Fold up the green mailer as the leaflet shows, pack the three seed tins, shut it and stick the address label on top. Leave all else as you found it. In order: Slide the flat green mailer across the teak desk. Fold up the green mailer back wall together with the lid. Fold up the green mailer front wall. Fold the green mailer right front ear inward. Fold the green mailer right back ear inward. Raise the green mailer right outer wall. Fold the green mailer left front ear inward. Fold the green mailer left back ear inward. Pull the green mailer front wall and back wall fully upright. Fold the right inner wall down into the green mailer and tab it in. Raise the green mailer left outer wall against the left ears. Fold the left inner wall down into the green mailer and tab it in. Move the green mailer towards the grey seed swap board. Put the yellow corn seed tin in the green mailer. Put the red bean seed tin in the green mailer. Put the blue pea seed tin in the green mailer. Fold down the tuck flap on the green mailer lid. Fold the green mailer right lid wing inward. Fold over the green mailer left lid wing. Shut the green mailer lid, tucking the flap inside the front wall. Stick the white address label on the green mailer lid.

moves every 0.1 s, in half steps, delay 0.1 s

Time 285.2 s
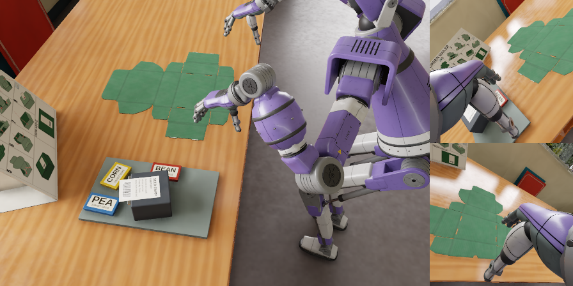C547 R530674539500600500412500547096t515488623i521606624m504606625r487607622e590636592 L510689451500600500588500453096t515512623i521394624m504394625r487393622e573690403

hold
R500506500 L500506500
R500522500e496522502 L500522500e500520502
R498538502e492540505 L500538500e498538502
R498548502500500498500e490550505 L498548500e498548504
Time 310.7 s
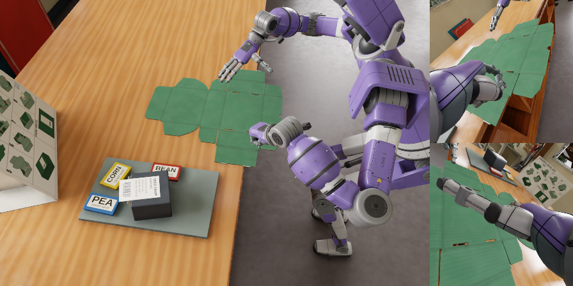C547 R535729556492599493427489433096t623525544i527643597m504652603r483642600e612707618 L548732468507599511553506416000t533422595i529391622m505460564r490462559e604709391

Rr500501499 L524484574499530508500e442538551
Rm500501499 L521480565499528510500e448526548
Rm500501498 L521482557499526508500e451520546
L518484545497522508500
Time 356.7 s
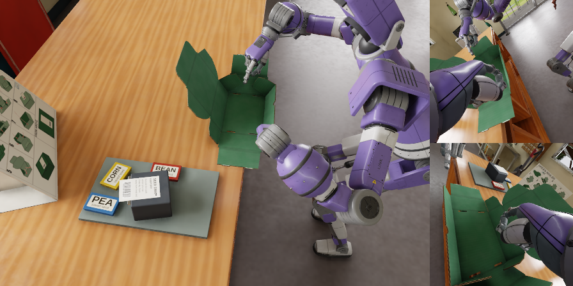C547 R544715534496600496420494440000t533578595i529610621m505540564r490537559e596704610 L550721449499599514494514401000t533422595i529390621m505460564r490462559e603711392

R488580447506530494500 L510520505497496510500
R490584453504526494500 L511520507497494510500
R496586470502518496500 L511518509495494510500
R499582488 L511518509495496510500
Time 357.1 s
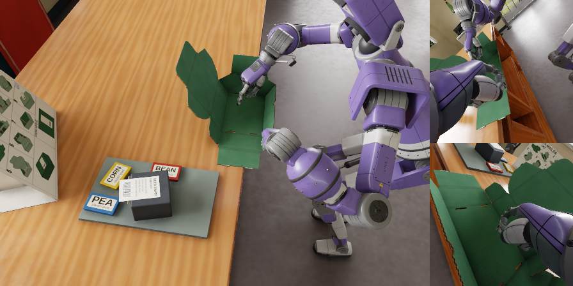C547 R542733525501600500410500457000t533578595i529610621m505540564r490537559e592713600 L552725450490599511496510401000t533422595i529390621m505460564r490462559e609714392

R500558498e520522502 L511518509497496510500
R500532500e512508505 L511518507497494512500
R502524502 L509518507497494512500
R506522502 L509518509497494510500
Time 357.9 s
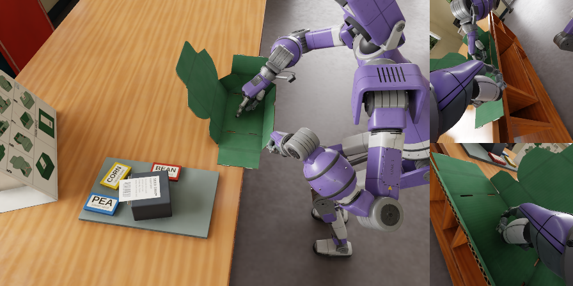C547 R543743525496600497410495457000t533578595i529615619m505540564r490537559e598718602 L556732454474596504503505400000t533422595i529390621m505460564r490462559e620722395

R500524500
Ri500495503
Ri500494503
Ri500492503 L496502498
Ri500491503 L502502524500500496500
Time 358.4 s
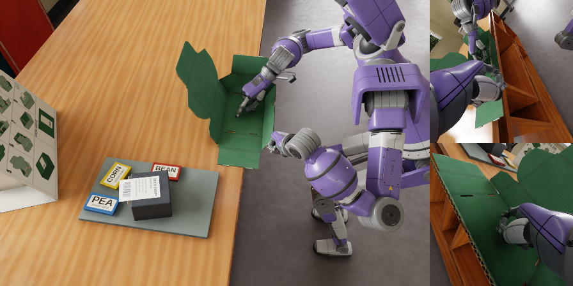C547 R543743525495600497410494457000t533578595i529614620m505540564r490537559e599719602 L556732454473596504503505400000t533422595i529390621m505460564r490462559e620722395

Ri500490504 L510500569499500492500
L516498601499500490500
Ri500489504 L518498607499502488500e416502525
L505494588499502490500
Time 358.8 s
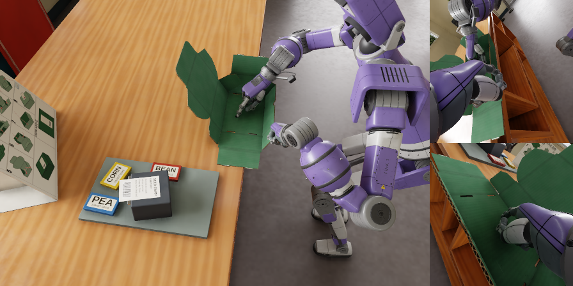C547 R543743525495600497410494457000t533578595i529614620m505540564r490537559e598719602 L559732469479598503503503400000t533422595i529390621m505460564r490462559e606721397

L479486544
R502524502i500488504 L465482515502500494500
Ri500487504 L460484505501500488500
L460488505499500482500
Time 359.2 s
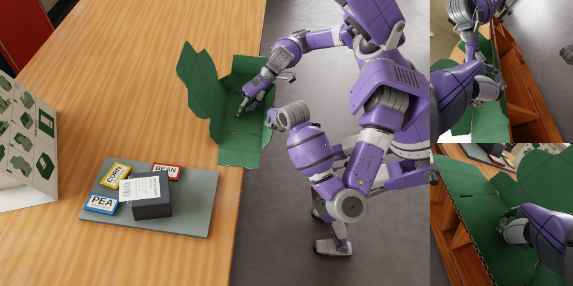C547 R543743525495600497410494457000t533578595i529613620m505540564r490537559e598719602 L556729478484599502502502400000t533422595i529390621m505460564r490462559e596721402

Ri499486505 L460492505498500476500
L468494505498498480500
Ri499485505 L484498501499498490500
Ri499485505 Li499499500
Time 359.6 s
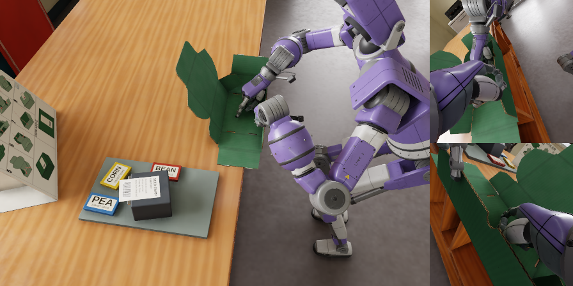C547 R543743525495600497410494457000t533578595i529613620m505540564r490537559e598719602 L549727479500600500503500400000t533422595i530391622m505460564r490462559e585719408

Ri499484505
hold
Li498499499
Ri499483505 L506502500500500506500
L520506498501500514500i497499499
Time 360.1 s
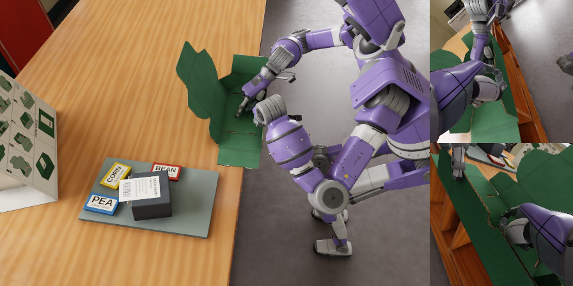C547 R543743525495600497410494457000t533578595i529612621m505540564r490537559e598719602 L550728479498600500502500400000t533422595i529390621m505460564r490462559e586720407

Ri498482505 L530510496504500520500
L534510493504500522500
Ri498481505 L526508496503500518500i501500501
L512504499
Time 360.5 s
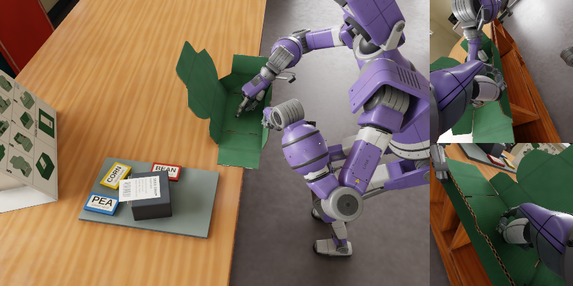C547 R543743524495600497410494457000t533578595i529612621m505540564r490537559e598719602 L556729478483598503502503400000t533422595i527389621m505460564r490462559e596720401

hold
Ri499481505
Ri499481505
Ri498480505
hold
L496502500
Ri498479505
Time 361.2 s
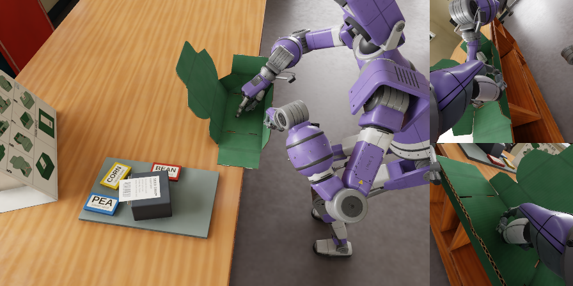C547 R543743524495600497410494457000t533578595i529611621m505540564r490537559e598719602 L556729478483598503502504400000t533422595i528390622m505460564r490462559e597720401

hold
hold
L491516465500500504500
Ri498479505 L484532427501500508500e573492464
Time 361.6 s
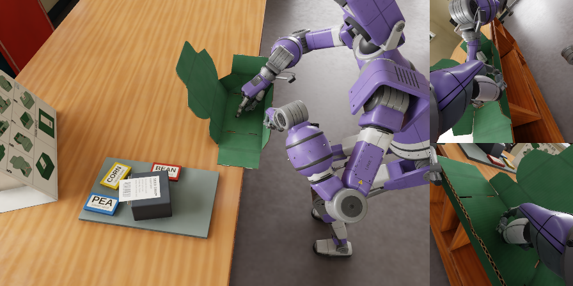C547 R542743524495600496410494457000t533578595i529611621m505540564r490537559e598719602 L556730478482598503502504400000t533422595i528390622m505460564r490462559e597720401

L483538413501500508500e584496467
Ri498478505 L480532421500500506500e567498479
L470516454
L461498489498500502500
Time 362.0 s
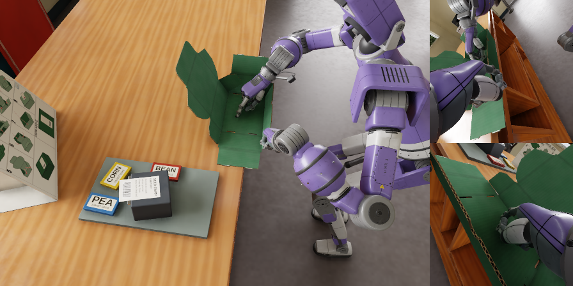C547 R542743524495600496410494457000t533578595i529611621m505540564r490537559e598719602 L551737460477597505502505400000t533422595i528390622m505460564r490462559e613719394

L457490509
L459490515i500499499
Ri498478505 L460492521
Ri498477506 L462494527i499500499
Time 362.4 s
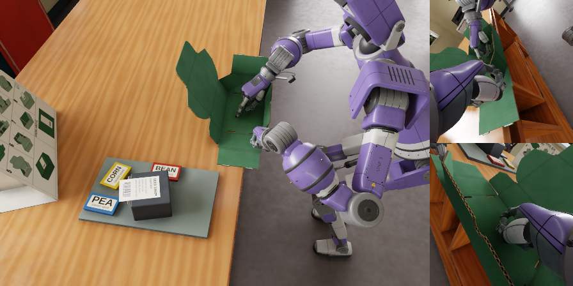C547 R542743524495600497410494457000t533578595i529611621m505540564r490537559e598719602 L542735462476597503502504400000t533422595i530390621m505460564r490462559e605718395

L468496533
L475498538i499500500
L481502542
L487504543
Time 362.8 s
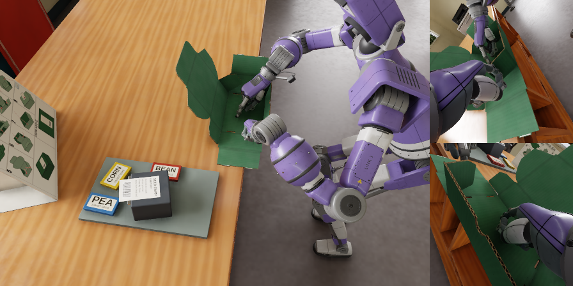C547 R542743524494600497410494457000t533578595i529610621m505540564r490537559e598719602 L536734471477597504502504400000t533422595i529391621m505460564r490462559e594720402

L495506543i499500500
L503508544i499499500
Ri498478505 L511508543
L517506541i500498500
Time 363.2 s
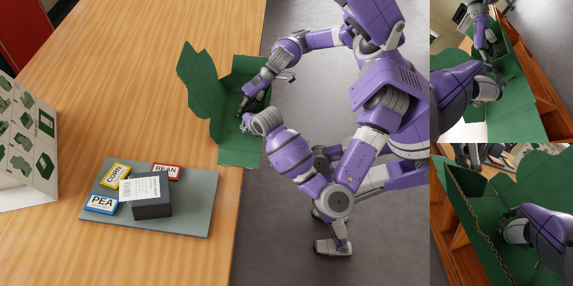C547 R542743524494600497410494457000t533578595i529610621m505540564r490537559e598719602 L537735480476597503502504400000t533422595i528391622m505460564r490462559e590723408

L523508534
Ri498477505 L526508528i501498499
L518506519
Li502498499
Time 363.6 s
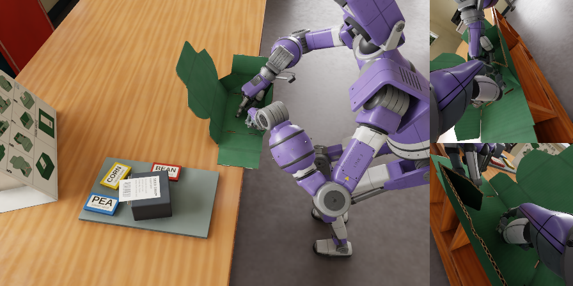C547 R542743524494600497410494457000t533578595i529610621m505540564r490537559e598719602 L542736486476597504502504400000t533422595i528390621m505460564r490462559e590725410

Ri497477504 Li502499499
hold
Li501500500
hold
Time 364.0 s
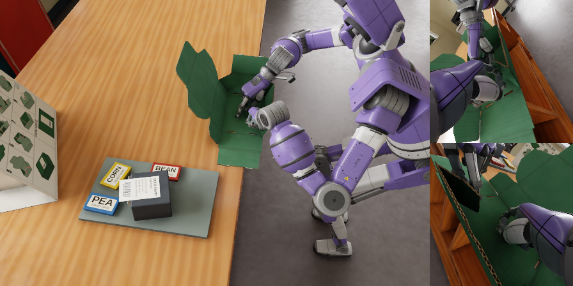C547 R542743524495600496410494457000t533578595i529610621m505540564r490537559e598719602 L542736486476597504502504400000t533422595i529389621m505460564r490462559e590725410

hold
Ri498476505 L498502498
L487498487i500501500
L476494476
L476494470
L479494468i500500501
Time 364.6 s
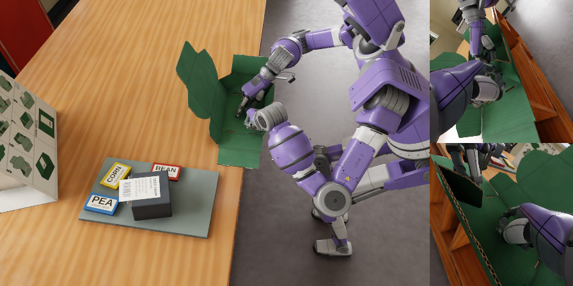C547 R542743524495600496410494457000t533578595i529610621m505540564r490537559e598719602 L539736483476597504502504400000t533422595i529391621m505460564r490462559e590723408

Ri497475505 L481494463
Ri497475506 L487496465e511494487
L497496462
L505498461i500500499
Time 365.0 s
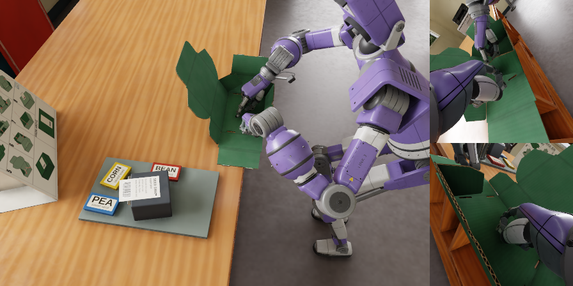C547 R542743524495600496410494457000t533578595i529610621m505540564r490537559e598719602 L536734475476597504502504400000t533422595i529390622m505460564r490462559e592721404

L509498461
L509500463
L506500477
hold
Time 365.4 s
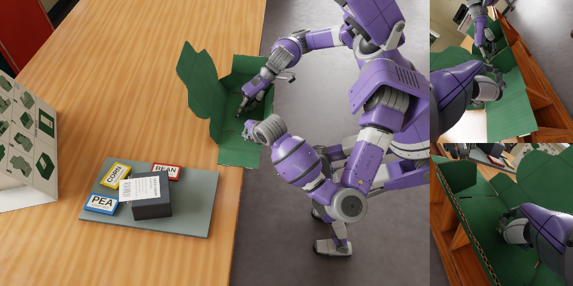C547 R542743524494600496410493457000t533578595i529610621m505540564r490537559e598719602 L538734467476597504502504400000t533422595i529391621m505460564r490462559e598719399

hold
hold
L477500464502498496500
L456498431505494490500
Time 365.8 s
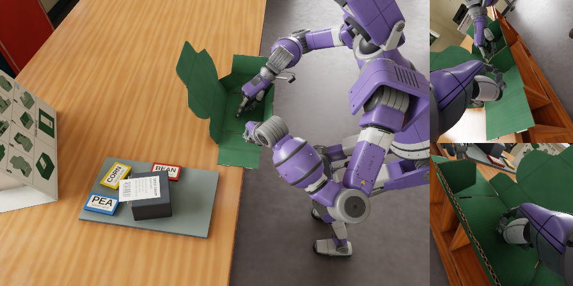C547 R542743524494600496410493457000t533578595i529610621m505540564r490537559e598719602 L536734464477597504502505400000t533422595i529390621m505460564r490462559e598718398

L445504442511490481500
L442512473514486475500
L441518491516486471500
L442518499516486471500
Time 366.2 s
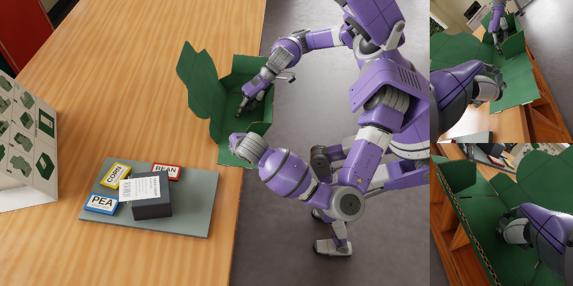C547 R542743524494600496410493457000t533578595i529610622m505540564r490537559e598719602 L526735456492599511512512401000t533422595i529390621m505460564r490462559e593717400

Ri498476505 L444518502514484473500
L444520504514484471500
L442522505516484471500
L440524507514484475500
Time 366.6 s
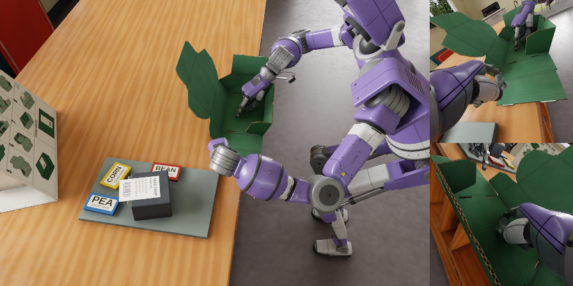C547 R542743524494600497410493457000t533578595i529610621m505540564r490537559e598719602 L514739457513596524526520406000t533422595i529390621m505460564r490462559e582717409

Ri497476504 L447526518511490481500
L458526531505494490500
L481514544
L504502546498498500500
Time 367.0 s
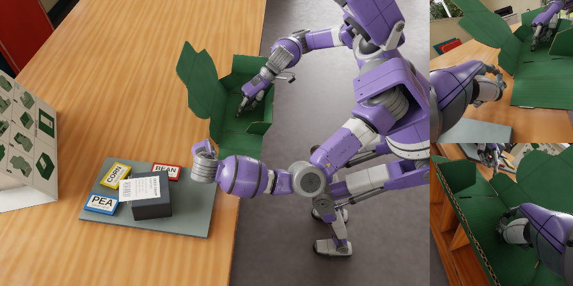C547 R542743524494600496410493457000t533578595i529610621m505540564r490537559e598719602 L505744464523592531535522409000t533422595i529390621m505460564r490462559e571716421

Ri497475505 L520490528498498500500
L527480508496498498500
L530476498492496499500
Ri498475505 L530474500488496497500
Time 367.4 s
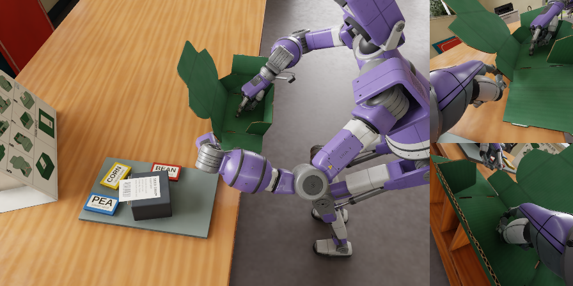C547 R542743524494600496410493457000t533578595i529610621m505540564r490537559e598719602 L509741467523593529537519409000t533422595i529390621m505460564r490462559e573718419

L532476503486496497500
L531476510486496495500
L531478516488494495500
L530480520488494495500i500500501
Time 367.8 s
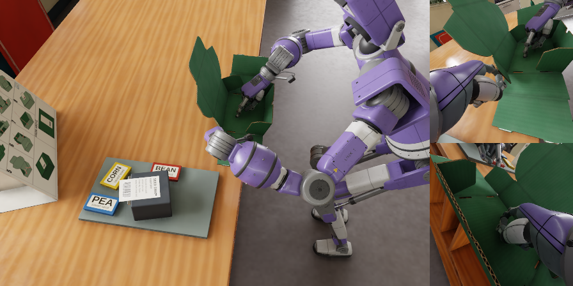C547 R542743524494600496410493457000t533578595i529610621m505540564r490537559e598719602 L517735468525595519541507409000t533422595i529391621m505460564r490462559e577717414

Ri497475506 L528486522488494495500
L528488526488492497500i500499500
L526490530490488497500i501498499
L524492530492486497500
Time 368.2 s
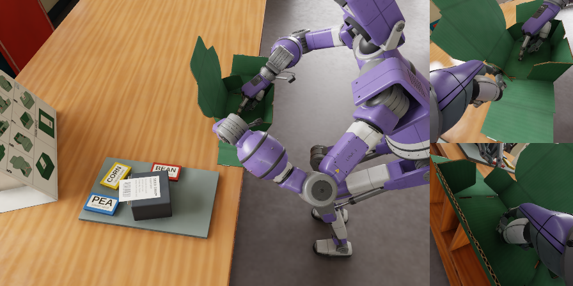C547 R542743524494600496410493457000t533578595i529610622m505540564r490537559e598719602 L523732473526596512547499412000t533422595i528391622m505460564r490462559e578717412

L521494532490486499500i502498499
L519498537490486499500
L513500539490486497500i502500500
L509500541490484497500
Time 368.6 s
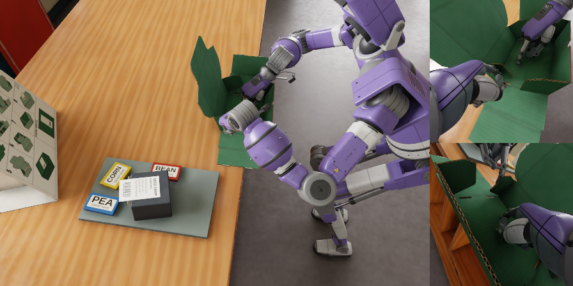C547 R542743524494600496410493457000t533578595i529610622m505540564r490537559e598719602 L528731481526596507558490419000t533422595i529390621m505460564r490462559e577717414

L503502542490484497500
Ri498476505 L499504542490484497500
L495508541490484497500i500499499
Ri498476504 L491508539490484497500
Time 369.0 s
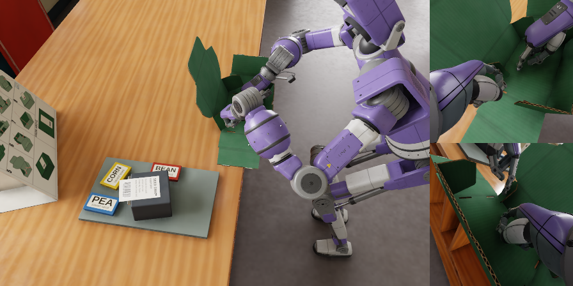C547 R542743524494600497410493457000t533578595i529610622m505540564r490537559e598719602 L529731489527596503566483427000t533422595i530391622m505460564r490462559e574718419

L492506523494490498500
Li500498499
L500502500500500500500
hold
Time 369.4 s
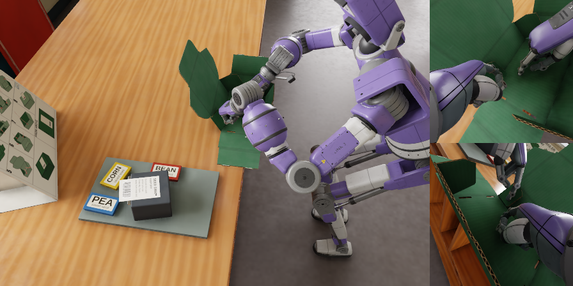C547 R542743524494600497410493457000t533578595i529610621m505540564r490537559e598719602 L528732493528596501571480432000t533422595i529390621m505460564r490462559e570718424

Li500499500
Ri497476505
hold
L498500498
L501498486504508502500
L504496470508514501500
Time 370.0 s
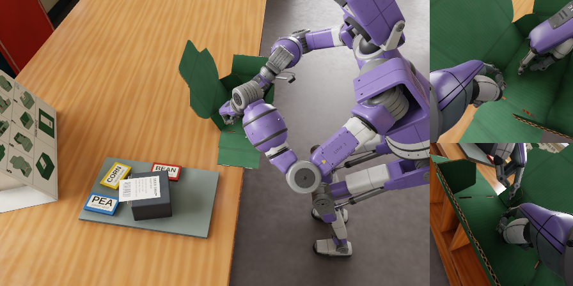C547 R542743524494600496410493457000t533578595i529610621m505540564r490537559e598719602 L528732492528596501570481431000t533422595i529390621m505460564r490462559e571718422

L503496462510516501500i499500500
L499496462510516503500
L495498462510516503500
L493500462510516501500
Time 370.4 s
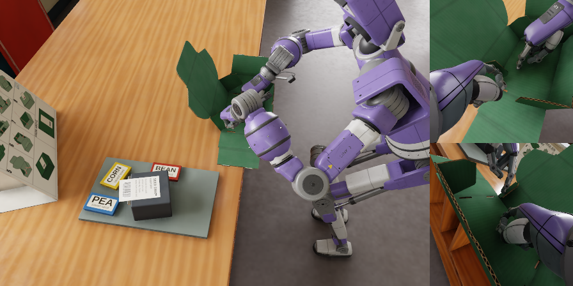C547 R542743524494600496410493457000t533578595i529610621m505540564r490537559e598719602 L529731485526596505562487423000t533422595i529390621m505460564r490462559e575717417

Ri498476506 L487502463510514501500
L481506465510514501500
L477508468510514501500
L475508468510514501500
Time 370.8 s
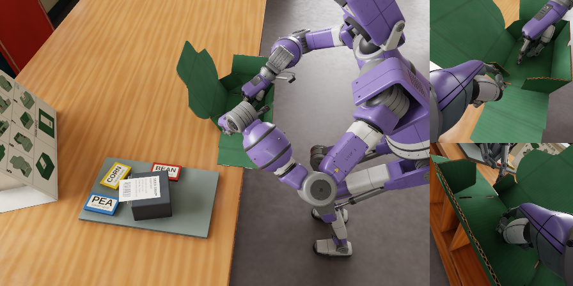C547 R542743524494600496410493457000t533578595i529610622m505540564r490537559e598719602 L527731477526596509553494415000t533422595i528390621m505460564r490462559e578717413

Ri498477505 L476508470510514501500
L476508472508512501500
Ri498478505 L485506483504508502500
hold
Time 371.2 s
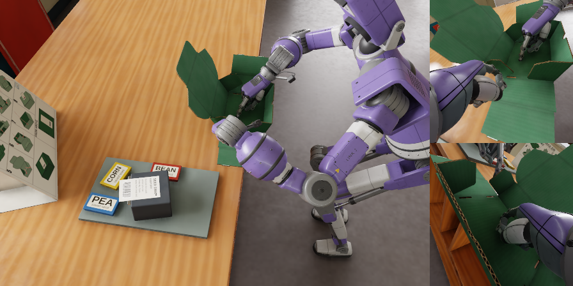C547 R542743524494600496410493457000t533578595i529610622m505540564r490537559e598719602 L521733470526595515543502410000t533422595i528390621m505460564r490462559e578716412

L498502500500500500500
hold
L502500496
Ri498479504 L513488467504498498500
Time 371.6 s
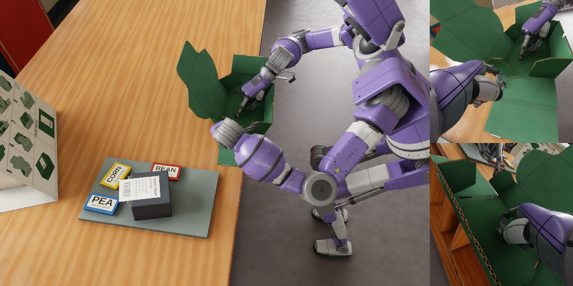C547 R542743524494600496410493457000t533578595i529610622m505540564r490537559e598719602 L521733470526595515543502410000t533422595i528390621m505460564r490462559e578716412

L523476442510494495500
Ri497478504 L519474456517490491500
L511478489523488486500
L505482508527486484500
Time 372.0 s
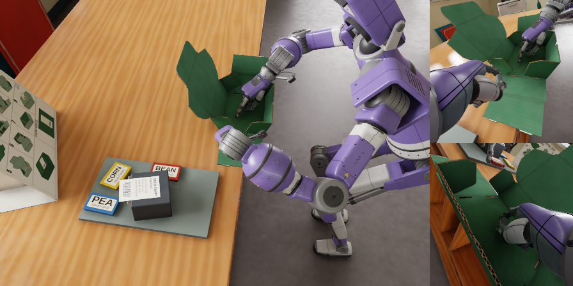C547 R542743524495600496410494457000t533578595i529610621m505540564r490537559e598719602 L525727462530591528549510414000t533422595i528390621m505460564r490462559e584716406

L501484514529484482500
L501486516529484482500
L501488518529484484500
L500488520527484486500
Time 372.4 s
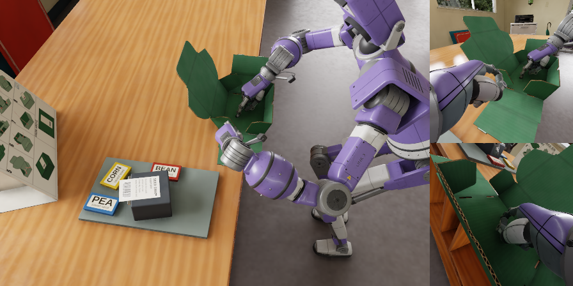C547 R542743524495600496410494457000t533578595i529610621m505540564r490537559e598719602 L526724466536580548560519422000t533422595i528390621m505460564r490462559e586719406

L500488522527484484500
Ri498478505 L502488522529484484500
L502488522529484484500
L502488520527484484500
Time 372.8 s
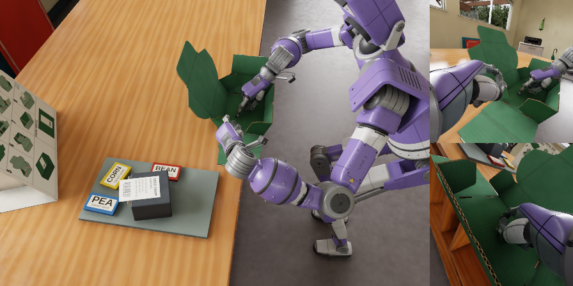C547 R542743524495600496410494457000t533578595i529610621m505540564r490537559e598719602 L527720472538561570573527437000t533422595i528390621m505460564r490462559e592726409

L502488522527486486500
L502490522529486486500
Ri498477506 L502488522529484484500
L502488522527484484500
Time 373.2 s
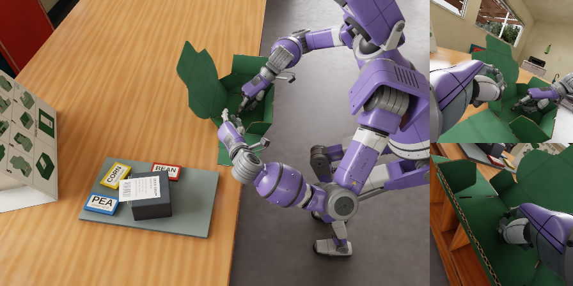C547 R542743524495600496410494457000t533578595i529610621m505540564r490537559e598719602 L528716477535540585583530452000t533422595i528390621m505460564r490462559e598732412

L502490522527486486500
L499494512517492491500
Ri498478505 L498500504
hold
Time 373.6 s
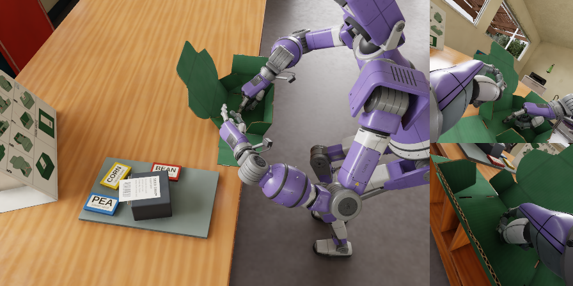C547 R542743524494600496410493457000t533578595i529610622m505540564r490537559e598719602 L528714480531526591588529462000t533422595i528390621m505460564r490462559e601736415

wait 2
Lt500508510i500497498m500500505r500500501
Lt496538529i497490494m500492528r500501516
Lt493580527i494484489m499462548r498481546
Lt486593506i494485489m498427541r497434552
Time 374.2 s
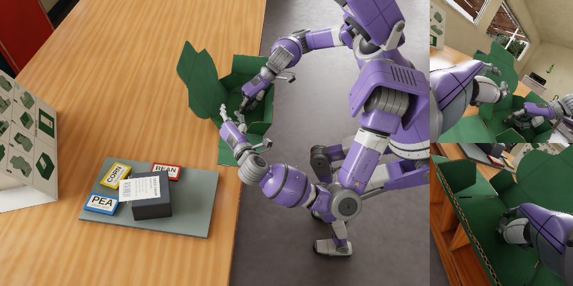C547 R542743524494600496410493457000t533578595i529610622m505540564r490537559e598719602 L528714480531526591588529462030t530461623i525380615m505450595r490462581e601736415

Ri498478504 Lt487571488i496490492m499421514r497414528
Lt491540482i498496496r500435500
Lt496516488m500479492r501472491
Lm500494496r501487493
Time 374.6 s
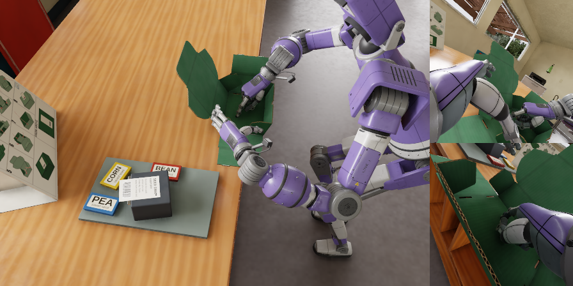C547 R542743524494600496410494457000t533578595i529610621m505540564r490537559e598719602 L528714480531526591588529462096t517533611i521371607m504374611r487379610e601736415

Lt499502498
L500502504t499501498r500495497
Ri497478505 L504512524t499500498m500499500
L507522544500502500500
